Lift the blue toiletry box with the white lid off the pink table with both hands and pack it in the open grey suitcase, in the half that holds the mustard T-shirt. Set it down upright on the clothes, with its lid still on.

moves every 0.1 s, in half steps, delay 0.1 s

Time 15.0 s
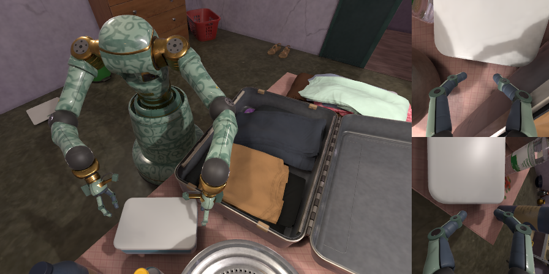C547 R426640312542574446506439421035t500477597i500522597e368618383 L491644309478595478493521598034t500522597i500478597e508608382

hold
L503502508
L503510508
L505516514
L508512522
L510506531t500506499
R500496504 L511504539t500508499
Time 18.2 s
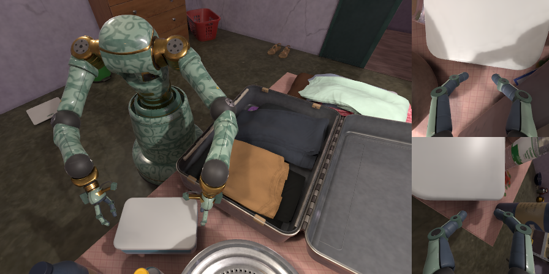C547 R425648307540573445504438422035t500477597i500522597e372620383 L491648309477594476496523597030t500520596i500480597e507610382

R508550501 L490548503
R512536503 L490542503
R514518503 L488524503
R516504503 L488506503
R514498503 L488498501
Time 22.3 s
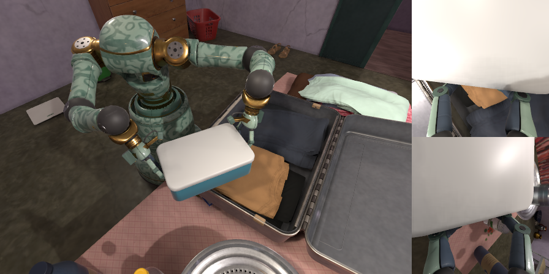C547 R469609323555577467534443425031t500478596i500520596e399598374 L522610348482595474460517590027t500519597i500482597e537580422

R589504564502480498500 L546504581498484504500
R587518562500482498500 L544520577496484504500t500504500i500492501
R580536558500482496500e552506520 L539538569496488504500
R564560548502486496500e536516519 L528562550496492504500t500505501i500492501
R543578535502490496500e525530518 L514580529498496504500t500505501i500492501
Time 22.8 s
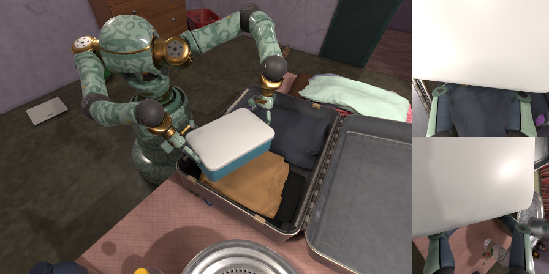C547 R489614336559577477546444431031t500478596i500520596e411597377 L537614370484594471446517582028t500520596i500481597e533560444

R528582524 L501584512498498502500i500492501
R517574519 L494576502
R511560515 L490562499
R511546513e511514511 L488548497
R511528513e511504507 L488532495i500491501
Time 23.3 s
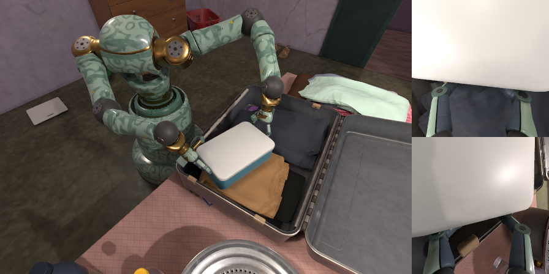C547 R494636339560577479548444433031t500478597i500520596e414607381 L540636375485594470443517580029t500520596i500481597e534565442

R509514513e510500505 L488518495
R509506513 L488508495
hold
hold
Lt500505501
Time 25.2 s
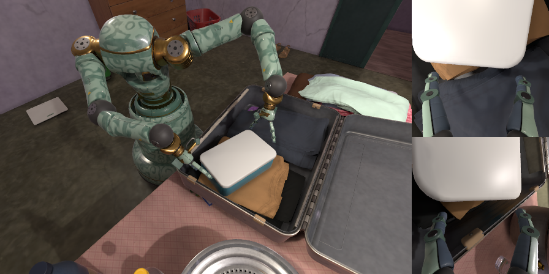C547 R490632339561576480548444433083t500450596i500550596e407604378 L542631380483593468443517580083t500551596i500447595e532560449

R482444521 L450472552494498506500i500502501e474486560
R478446524 L444484556494498506500e475504568
R476448526 L440492557494498506500e473514568
R474452528 L440498555494498506500e468508560
R472454528 L440504553494498506500
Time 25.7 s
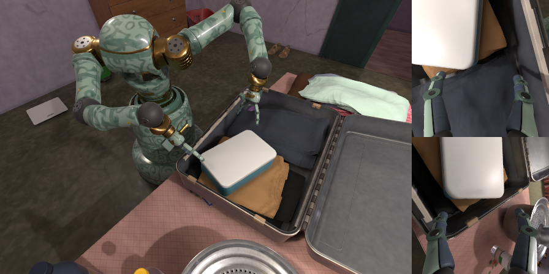C547 R484617345561576480548444433083t500451597i500549597e400600374 L527626394478590463441517579083t500550597i500451597e523559467

R470456530 L440510553494498506500
R472460530 L443520550494498506500
R474468526 L457540539496498506500
R478474524 L474556526
R485482517 L489552513498500502500
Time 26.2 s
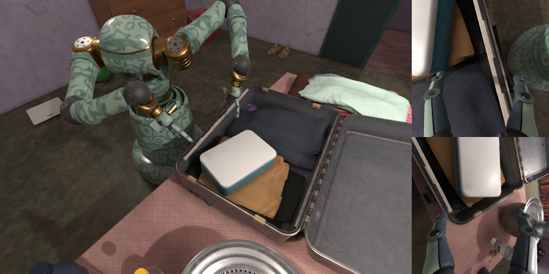C547 R478608352561576480548444433083t500451597i500549597e394598373 L514631405474587459438517577083t500550597i500451597e517559475

R491488511 L498538504
R494494506 L500520500
L500506500
R498498502
hold
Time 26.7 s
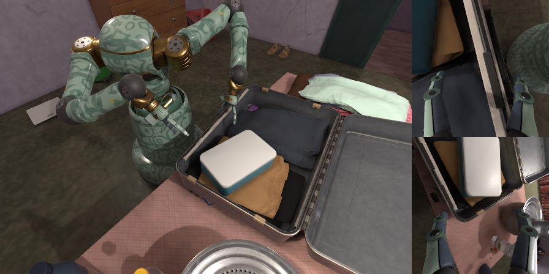C547 R476605354561576480548444433083t500451597i500549597e392598373 L513640406473587458438517576083t500550597i500451597e520562472

hold
hold
L500498502
R498498500
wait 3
L510498493
L521498486
L527498484
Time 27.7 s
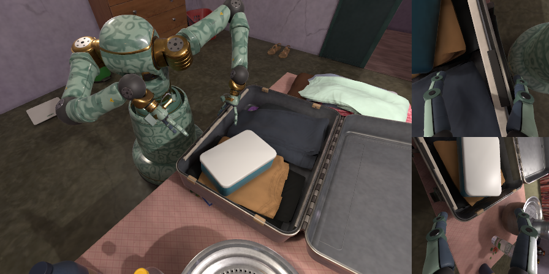C547 R476605354561576480548444433083t500451597i500549597e392598373 L515640405473587458438517576083t500550597i500451597e521562472

L533496482
R500500502 L546496473t500493503
L558498466t500486507
L565498461t500478512
R504500500500500502500 L565500461t500469518
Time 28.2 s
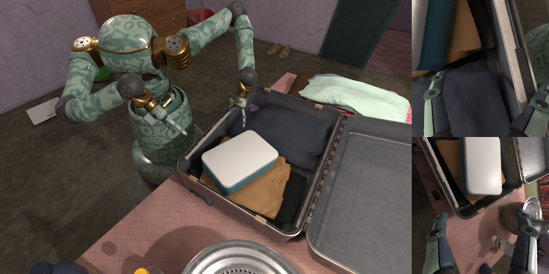C547 R475605355562576480548443433083t500451597i500549597e392598373 L522639400473587459436515575083t500571581i500451597e524565469

R506502500500500500500 L496504502500500502500t500464519
R504500500 Lt500459520
Lt500466513
L498502498t500477506
hold
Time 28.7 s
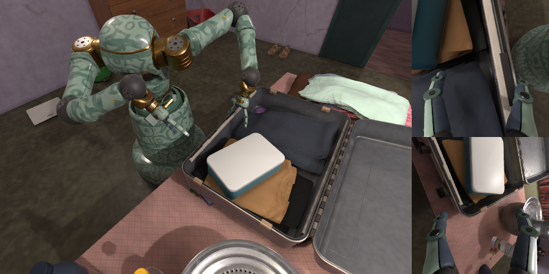C547 R476606354562576480548443433083t500451597i500549597e393598373 L523639401472587461435513575083t500546597i500451597e525565468

L502502496t500482504
L502500498t500485503
Lt500487503
L500500500t500490502
Lt500492502
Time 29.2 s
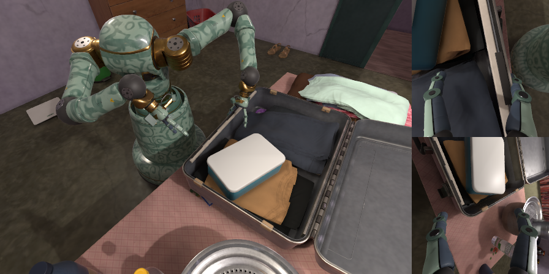C547 R476606354562576480548444433083t500451597i500549597e392598373 L522639401472587460435514575079t500541599i500451597e524565469

R498498500 L498498502t500494501
Lt500497501
L498498502t500499500
Lt500502500
Lt500504499
Lt500505499
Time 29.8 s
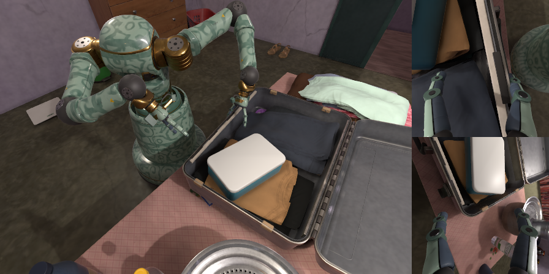C547 R476606354562576480548443433083t500451597i500549597e392598373 L522639401472587459435515575080t500542599i500451597e523565470

Lt500505498
Lt500506498
hold
Lt500503499
R498504500 L498496502498500498500
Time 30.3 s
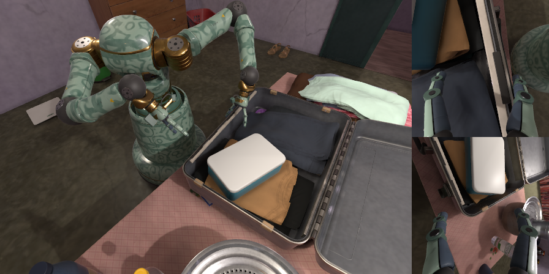C547 R476606354562576480548443433083t500451597i500549597e392598373 L522639401473587459436515575083t500549597i500451597e523565470

R500522496498500496500 L494494504494502494500
R501538492495500492500 L494492504491502489500
R501550492493502488500 L496490502489502487500
R501560492493502488500 L500490502485502487500
R502562494493502488500 L502490500485502485500
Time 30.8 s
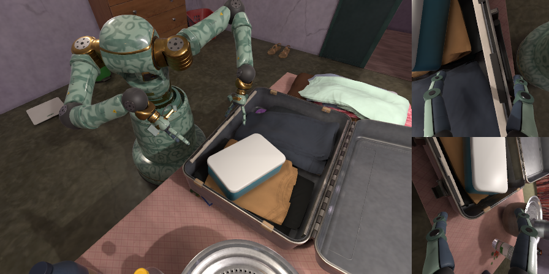C547 R476617352567571476543438435083t500451597i500549597e389607375 L522637401480585452439527574083t500549597i500451597e520563473

R506560494493502488500 L502490500485504485500
R511558489493502488500 L500492500485504485500
R515550489495500488500 L500494500487502487500
R515534489495500490500 L500494502491502491500
R515518489 L504494500493502492500
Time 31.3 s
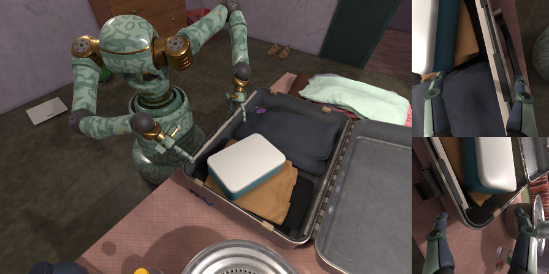C547 R480631349573562472536430438083t500451597i500549597e389617380 L522635401489581442445543571083t500549597i500451597e518563476

R515506489 L512496493496500496500
R517498487500500498500 L517496487
R521496482 L523496480
R524496478 L528496476t500494503
R528498474t500507503 L534496473t500487507
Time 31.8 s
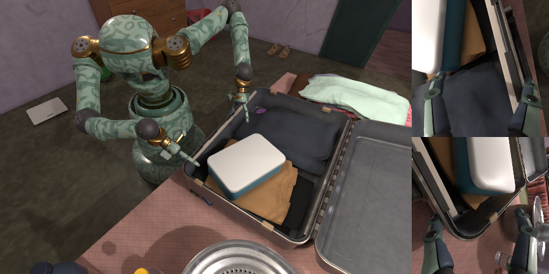C547 R484631345574561472535430438083t500442592i500549597e394616380 L525634398489580441445544571083t500563589i500451597e519564475

R532498474t500513506 L538498471t500479511
R530500474t500517508 L536498471t500475513
R524498478t500516507 L528496474t500475511
R522496478t500516506 L526496476t500474510
R522494478t500514505 L526496476t500475509
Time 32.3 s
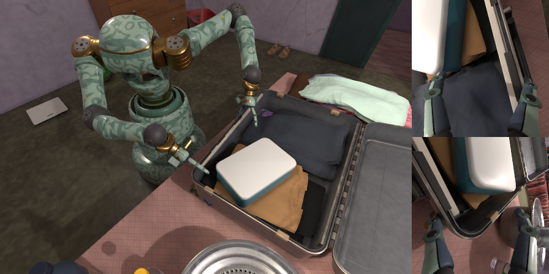C547 R492632338574562472535430438083t500449595i500549597e404611379 L532634391490580441444544570083t500555593i500451597e524567470

R521494480t500512504 L526496476t500477507
R521494482t500512504 L526498478t500476507
R519496485 L525498480t500476507
R509494491 L515498487t500477507
R488492507 L494496502t500476507
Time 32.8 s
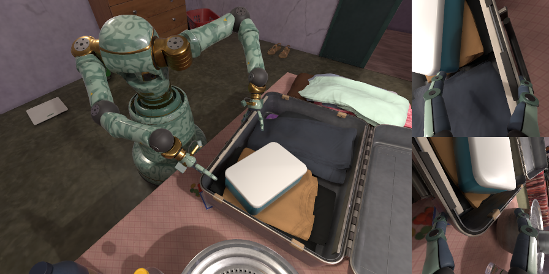C547 R496632334574561472535430438083t500453597i500549597e412607381 L536634387490581442444544571083t500551595i500451597e527569467

R469484520t500508502e453508485 L477486516
R460464529t500502501 L469464520e478482526
R456442531t500493498 L471444518t500489502e472480530
R456426531t500491497 L479430514t500498500e472484530
R458422529 L489426509t500515497e478498528
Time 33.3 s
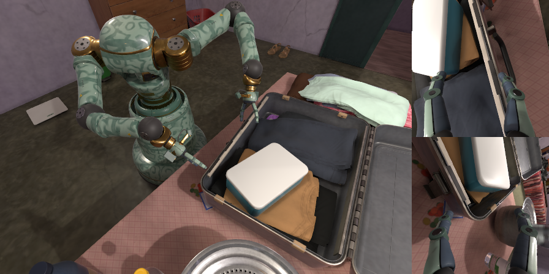C547 R486620340574561472535429438083t500454598i500549597e397607376 L530624391490580441446545571069t500530602i500451597e520565474

R460428527 L494434506t500518495e486512523
R468442524 L496448504t500515495e493518515
R477462518t500499500 L498464502t500507497e498516506
R487478509 L498478500t500503499e502512502
R494490504 L498490500
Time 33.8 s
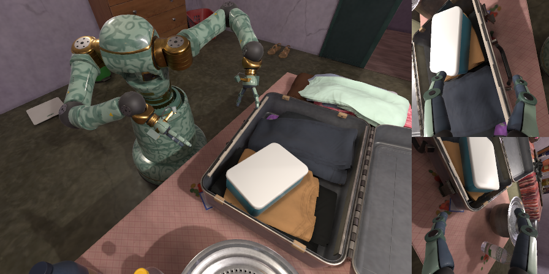C547 R479608345574561472535429438083t500450596i500549597e391603374 L530612392490580441445545571083t500549596i500451597e518568478

L498496502
hold
hold
R498498502
hold
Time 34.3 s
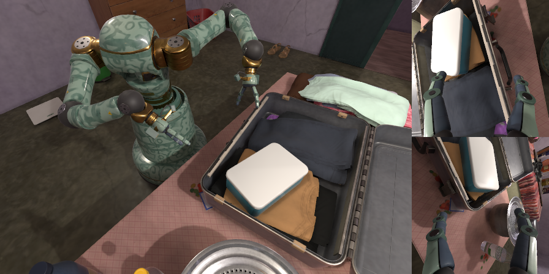C547 R479607345574561472535429438083t500450597i500549597e390602374 L530611392490580441446545571083t500550596i500451597e518568478

hold
hold
hold
hold
hold
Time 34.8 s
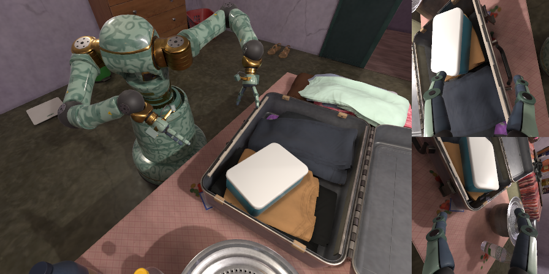C547 R479607345574561472535429438083t500450597i500549597e390602374 L530611392490580441446545571083t500550596i500451597e518568478

done
